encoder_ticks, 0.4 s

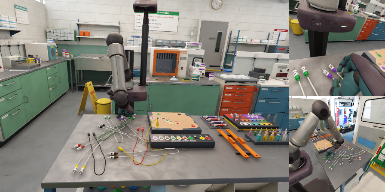R joints 12 45 15 102 -1 77 -132, 349 -4 32, -26 -29 -92, -79 61 4, 11, tips 18 28 106, 17 66 108, 7 43 74, -10 40 66, -21 39 60. Torso joints 700. Base. Camera 1384 43 506, -95 9 -30, 7 100 5
2183,2564,2216,3210,2039,2924,546,11,18,28,106,17,66,108,7,43,74,-10,40,66,-21,39,60,700,0,0,2048

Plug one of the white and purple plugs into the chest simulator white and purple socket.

2231,2550,2178,3297,2063,2848,524,11,17,28,107,17,66,108,7,43,74,-10,41,66,-21,39,60,700,0,0,2048
